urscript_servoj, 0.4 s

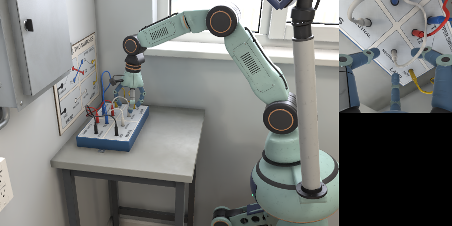R joints 12 19 85 7 57 54, 540 -92 886, 12 4 -99, 37 -93 1, 66, tips 0 -41 143, 35 21 143, -35 20 144. Torso joints 108. Base. Camera 167 1156 1465, 15 -89 -43, -99 -17 1
servoj([0.2034, 0.3272, 1.4912, 0.1233, 1.0027, 0.9391])
rq_move(137)
set_thumb([0.000, -0.041, 0.143])
set_index([0.035, 0.021, 0.143])
set_middle([-0.035, 0.020, 0.144])
set_torso([0.108])
set_base([0.000, 0.000, 0.0000])

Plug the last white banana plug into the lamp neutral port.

servoj([0.2919, 0.1302, 1.7051, 0.1826, 0.8032, 0.8150])
rq_move(135)
set_middle([-0.035, 0.020, 0.143])
